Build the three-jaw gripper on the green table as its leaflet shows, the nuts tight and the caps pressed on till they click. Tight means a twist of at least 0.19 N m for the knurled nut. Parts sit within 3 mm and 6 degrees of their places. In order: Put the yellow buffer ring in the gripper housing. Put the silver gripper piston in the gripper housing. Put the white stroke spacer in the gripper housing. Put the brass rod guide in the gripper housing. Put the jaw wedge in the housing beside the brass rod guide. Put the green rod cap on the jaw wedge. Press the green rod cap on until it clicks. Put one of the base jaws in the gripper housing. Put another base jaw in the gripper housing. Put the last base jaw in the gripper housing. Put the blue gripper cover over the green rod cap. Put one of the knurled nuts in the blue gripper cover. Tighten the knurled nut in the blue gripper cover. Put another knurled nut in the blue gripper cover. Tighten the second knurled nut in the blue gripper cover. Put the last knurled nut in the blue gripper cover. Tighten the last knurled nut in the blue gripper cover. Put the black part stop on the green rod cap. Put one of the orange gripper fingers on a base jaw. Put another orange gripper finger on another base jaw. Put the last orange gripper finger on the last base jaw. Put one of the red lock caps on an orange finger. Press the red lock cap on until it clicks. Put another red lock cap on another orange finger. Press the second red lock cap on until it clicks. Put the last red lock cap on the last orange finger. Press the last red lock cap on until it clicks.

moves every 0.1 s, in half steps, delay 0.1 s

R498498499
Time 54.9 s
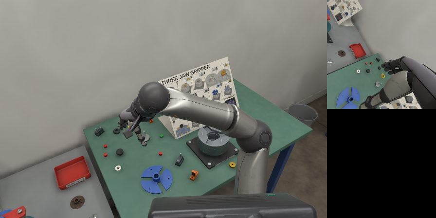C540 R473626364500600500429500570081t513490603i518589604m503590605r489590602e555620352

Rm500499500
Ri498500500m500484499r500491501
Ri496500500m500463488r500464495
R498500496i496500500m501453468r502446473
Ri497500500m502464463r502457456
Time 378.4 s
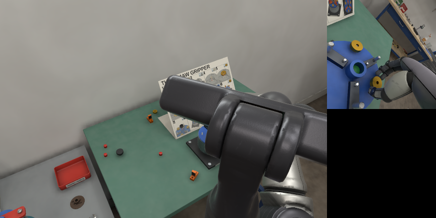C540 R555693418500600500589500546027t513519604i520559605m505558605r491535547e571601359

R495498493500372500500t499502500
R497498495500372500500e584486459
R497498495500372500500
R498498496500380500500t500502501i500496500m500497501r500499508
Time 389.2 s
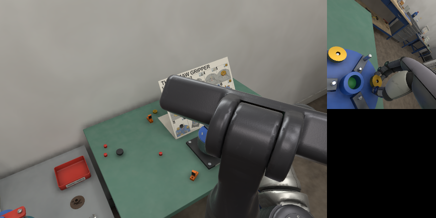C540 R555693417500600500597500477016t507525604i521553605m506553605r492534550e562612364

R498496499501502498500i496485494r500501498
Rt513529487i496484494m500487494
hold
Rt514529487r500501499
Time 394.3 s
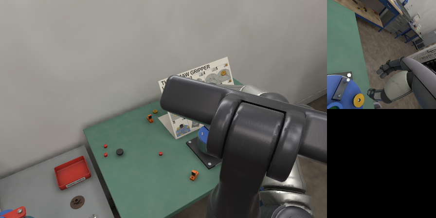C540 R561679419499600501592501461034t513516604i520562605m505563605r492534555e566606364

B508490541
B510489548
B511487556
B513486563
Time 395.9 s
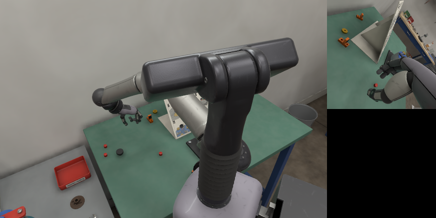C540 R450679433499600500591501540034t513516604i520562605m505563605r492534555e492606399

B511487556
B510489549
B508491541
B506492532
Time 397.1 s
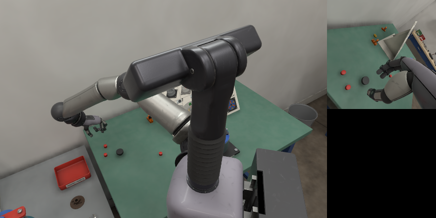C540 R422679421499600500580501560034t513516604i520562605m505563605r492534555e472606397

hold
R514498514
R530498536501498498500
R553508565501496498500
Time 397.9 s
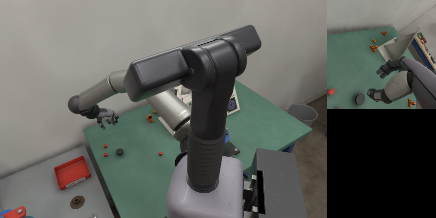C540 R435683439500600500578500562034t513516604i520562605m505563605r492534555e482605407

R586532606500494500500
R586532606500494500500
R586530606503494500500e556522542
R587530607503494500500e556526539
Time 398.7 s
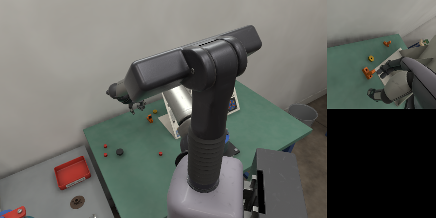C540 R463695475500600499573501568034t513516604i520562605m505563605r492534555e499613420

R581546602503494500500
R573550593503494500500
R564552580
R546550557502496501500
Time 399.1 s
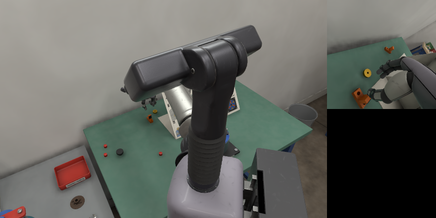C540 R475703492500600500571500570034t513516604i520562605m505563605r492534555e501623423

R530544536
R514530517
R506514505
hold
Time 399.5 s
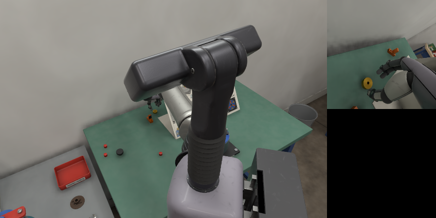C540 R479709497500600500570500571034t513516604i520562605m505563605r492534555e500630423

hold
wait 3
R498498496
hold
hold
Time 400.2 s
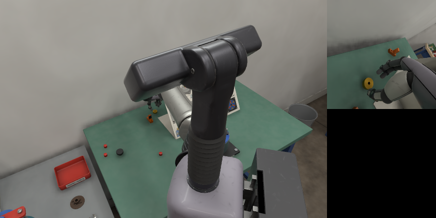C540 R479710497500600500570500571034t513516604i520562605m505563605r492534555e500630423

hold
hold
R501508498
R501520498500500497500
R501528498
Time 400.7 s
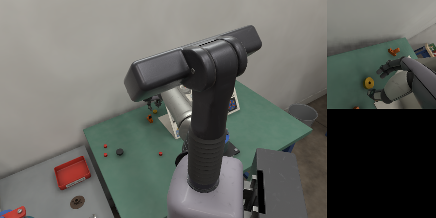C540 R479711497500600500570500571034t513516604i520562605m505563605r492534555e499631423

R501530498
R501526498
R500520497
R500514497
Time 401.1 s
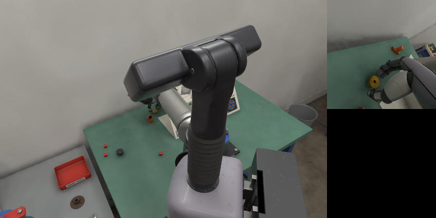C540 R479716497501600500570499571034t513516604i520562605m505563605r492534555e497636422

R500510497
hold
hold
R501498498
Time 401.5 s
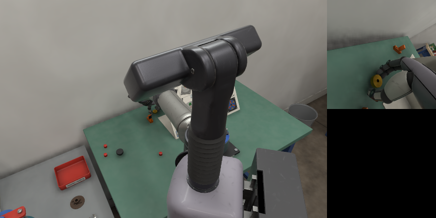C540 R479717497501600500570500571034t513516604i520562605m505563605r492534555e497638422

Rt500504500i500497500m500496500
Ri500496500m500495500
Rt500504500m500495500
Rt500504500i500497500m500495500
Ri500497500m500495500
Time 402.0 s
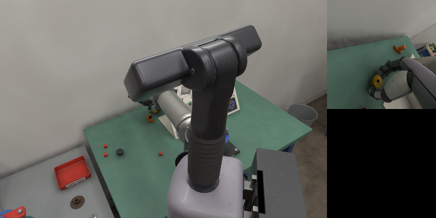C540 R479717497501600500570500571026t513519604i520559605m505558605r492534555e497638422

Rt500504500i500497500m500495500
Rt500504500i500497500
Rt500499500i500497500m500500499
Ri500496500m500500499
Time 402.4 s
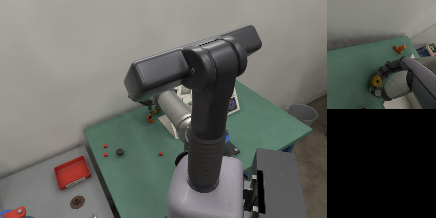C540 R479717497501600500570500571021t513521605i520555605m505555606r492534555e497638422

Rt500507498i500499499m500495498
Rt501515496i499497499m500492498r500500497
Rt501513497i500499499m500494498
Rt501512497i499496499m500494498
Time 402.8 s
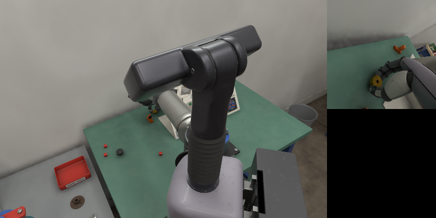C540 R479717497501600500570500571019t513523604i520555605m505554605r492534553e497638422

R501492496t501512497m500493497r500500498
R500486497i499495499m500492497r500500498
R501476498t500513497r500500498
R503468497r500500498
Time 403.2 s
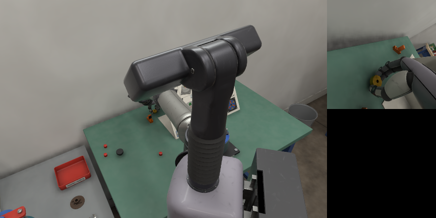C540 R478716497501600500570500571019t513523604i519555605m505554605r492534551e497636422

R503464497
R501466496r500500498e518474507
R500476497
hold
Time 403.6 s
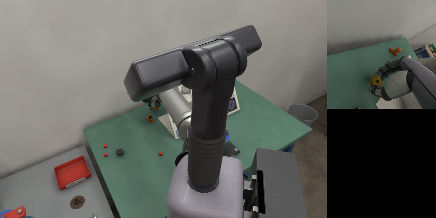C540 R479711497501600500570500571019t513523604i520555605m505554605r492534549e499632423

Rr500501499
hold
hold
R496476489500498500500r500501499
R490454478499496502500
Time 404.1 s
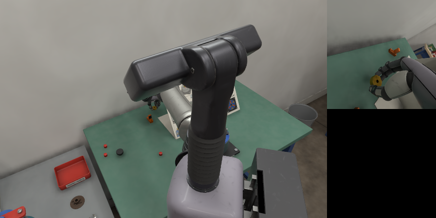C540 R478710497501600500570499571019t513523604i520555605m505554605r492535548e500631423

R475430453499490502500
R461418428500486500500
R448416409500482500500t500514496i500494499
R441418399500480500500t500516495i499494498m499491496e533420489
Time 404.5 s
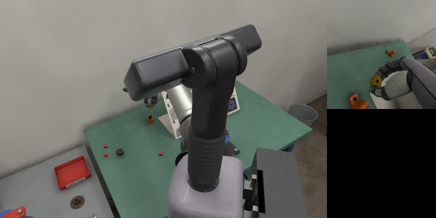C540 R473698487500600500565500576019t513523604i520555605m505554605r492536547e505616423

R438426393500478500500t501517495i499493498m499490496
R435430391498476499500
R434434389498476499500
R433436387498476499500e495446475
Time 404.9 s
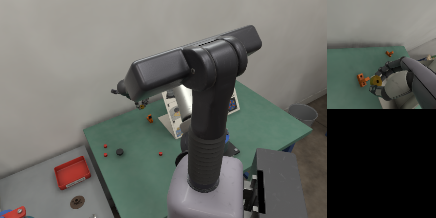C540 R462687470500600500555500584018t513523604i520555605m504554605r492536547e508605420

R433436387498476499500e491450474
R434436389498476499500e486454473
R438440396498478499500e482458472
R445448407500480500500e481466473
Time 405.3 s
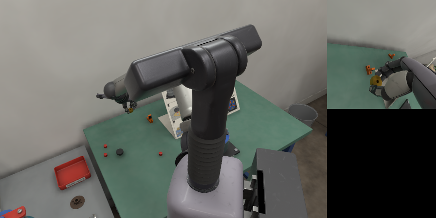C540 R451676452501600499543500590018t513523604i520555605m504554605r492536547e506596415

R456464424500484500500
R467480443500488500500
R481492466
hold
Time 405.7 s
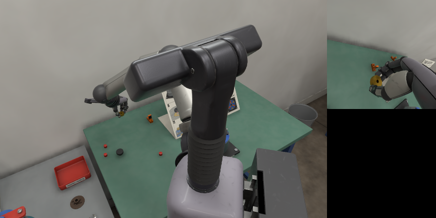C540 R445672441501600500536500593018t513523604i520555605m504554605r492536547e503593412

R498498493
hold
hold
B499502496
B497506484
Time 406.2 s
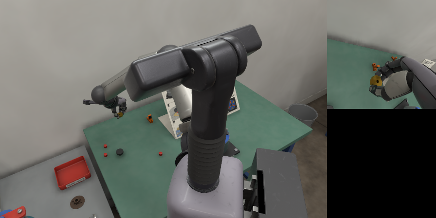C540 R445672441501600500535500594018t513523604i520555605m504554605r492536547e503593412

B495512467
B493518451
B491523440
B491525434
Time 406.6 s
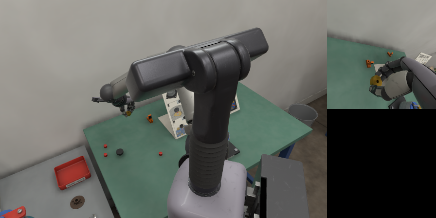C540 R460672443501600499546500589018t513523604i520555605m504554605r492536547e517593407

B491524434
B492522440
B493518451
B495513466
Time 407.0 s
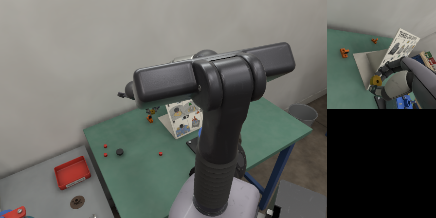C540 R486672443501600499561500579018t513523604i520555605m504554605r492536547e535593397

B497506483
B499503490
B498505482
B496510466
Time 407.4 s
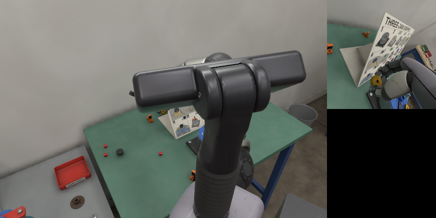C540 R494672443501600499566500575018t513523604i520555605m504554605r492536547e540593394

Rt500517495i499493498 B495515451
B494519440
B493521433
B493522429
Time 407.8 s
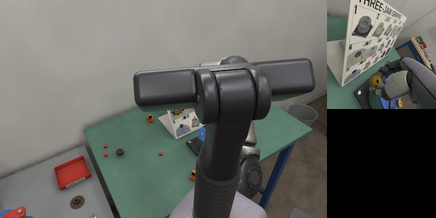C540 R515672439501600499577500564018t513523604i520555605m504554605r492536547e554593383

B494522430
B494520434
B495517443
B496514455
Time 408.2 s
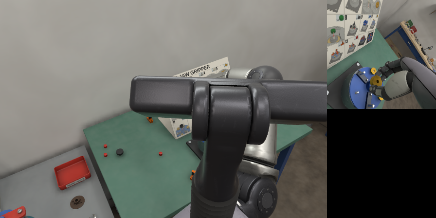C540 R541672430501600499588500547018t513523604i520555605m504554605r492536547e568593369

B497509470
B498504486
hold
hold
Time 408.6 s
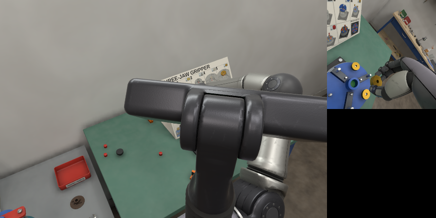C540 R551672425500600499591500541018t513523604i520555605m504554605r492536547e571593364

hold
hold
hold
hold
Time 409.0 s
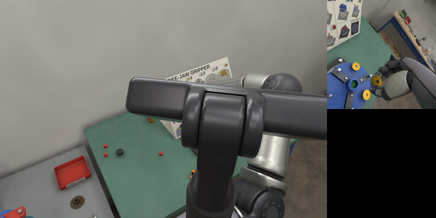C540 R550672426500600499591500541018t513523604i520555605m504554605r492536547e571593364

hold
R486502501500492500500
R471508504500484500500
R448526509498472499500
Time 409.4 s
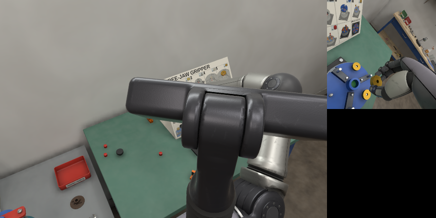C540 R549673426500600499590500544018t513523604i520555605m504554605r492536547e570593364

R433546512498464499500
R432564513498462499500
R441572511498466499500e462532533
R462566508
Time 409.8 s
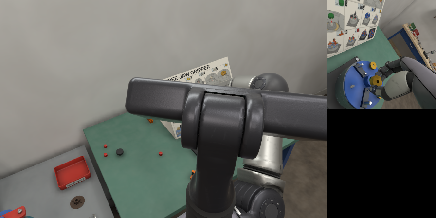C540 R539682428502600498579500561018t513523604i520555605m504554605r492536547e563596369

R480554502
R493534499
R497516497502498501500
hold
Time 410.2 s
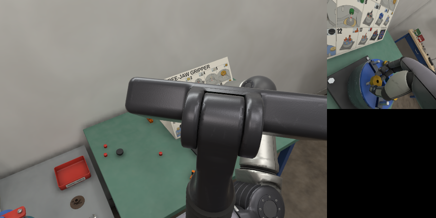C540 R536689429502600498576500564018t513523604i520555605m504554605r492536547e560599372

hold
hold
hold
R497498500
R494500500501500498500
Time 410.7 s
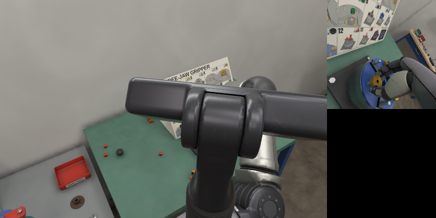C540 R536689429502600498576500565018t513523604i520555605m504554605r492536547e560599372

R494502500
R496504499
R497506497
R498506496
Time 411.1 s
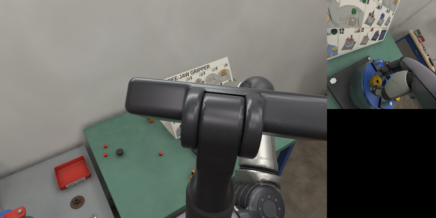C540 R536690429502600498576499565018t513523604i520555605m504554605r492536547e559600372

R500506497
R500506497
R498506499
R498506499
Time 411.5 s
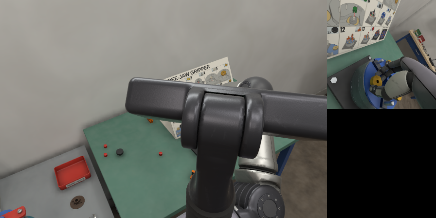C540 R536692429502600498576499565018t513523604i520555605m504554605r492536547e559600373

hold
hold
R500500497m501489496
hold
hold
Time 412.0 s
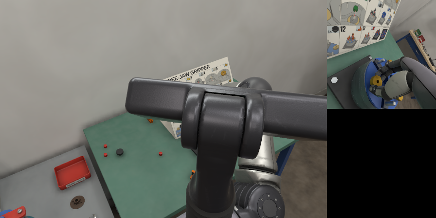C540 R536692429502600499576499565018t513523604i520554605m506554605r492536547e558601373

R497500497503540503500
R494500498505580504500e460526519
R494500498505612504500
R494500498503624503500t502516495m499490495
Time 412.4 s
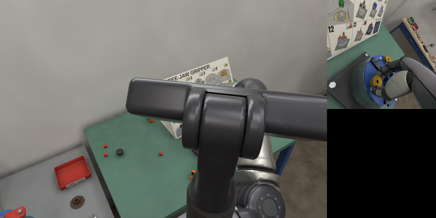C540 R536692429501600500594499535018t511523604i520554605m506554606r492536547e553604375

R497500497502626501500e448562527
R494500498499620502500
R495500496499586502500
R495500496499548502500t504515495
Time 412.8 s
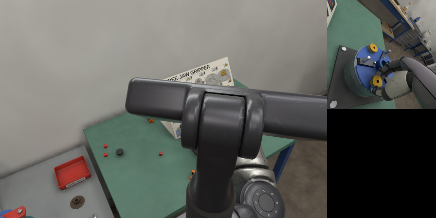C540 R536692429500600500595500470018t511524604i520554605m506554605r492536547e546613379

R495498496500518500500
hold
hold
hold
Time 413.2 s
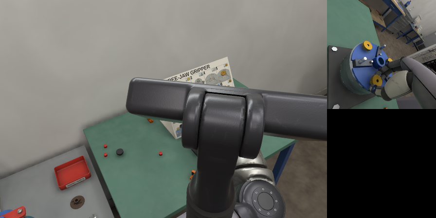C540 R535692429500600500593500462018t514524604i520555605m506554605r492536547e545614379

R497500500t500507498i499496499m499495498
R497500500500498500500t499500500i500499500m500499500
R497498500500494500500t500499500i500501500m500501500
R497498500500482500500t500497500i500503500m501503500
R497500500502442501500i500503500
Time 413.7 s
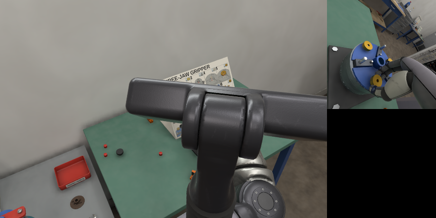C540 R535692429500600500594500465023t514522604i520557605m506557605r492536547e545614379

R498500499502400501500e541446482
R500498497500368500500
R498496496500354500500i500499500e574438468
R498496496500348500500
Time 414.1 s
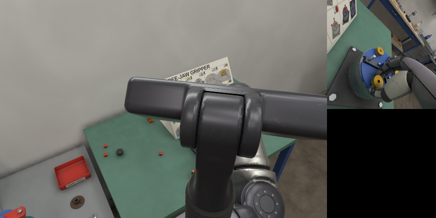C540 R535692430500600500596500529026t513520604i520559605m506558605r492536547e552604376

R497498495500348500500e597462462
R497498495500348500500t500499500i500501500m499501500r500499503
R495500493500350500500i500501500
R498500493500350500500
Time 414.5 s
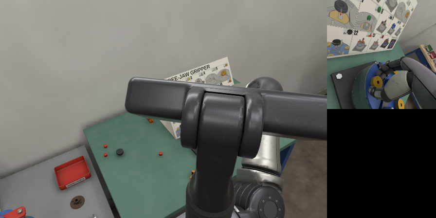C540 R535692429500600500540500592027t514519604i520559605m506559605r492535549e568599369

R498500493500352500500m500501500r500499503
R500500494500366500500t499500500r500499504
R500500497502382501500r500499504
R499496502503394503500
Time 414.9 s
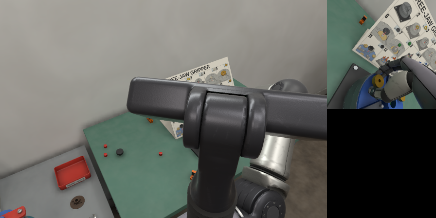C540 R536693428501600499463501593028t513519604i520559605m506560605r492534553e574596365

R496492505503384503500
R496492502502370501500
R497496497500356500500r500500501
R500498494497350500500e467574548
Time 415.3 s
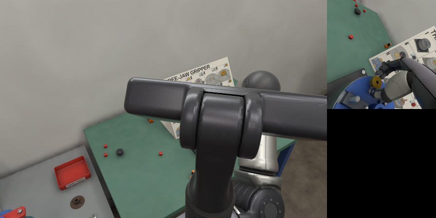C540 R535692430500600502411499546028t513518604i520559605m506560605r492534554e557595370

R502500494496350499500
R502500494497350497500e445604550
R501500496498350499500e426616545
R497498495497354500500t500502500i500497500m499497500
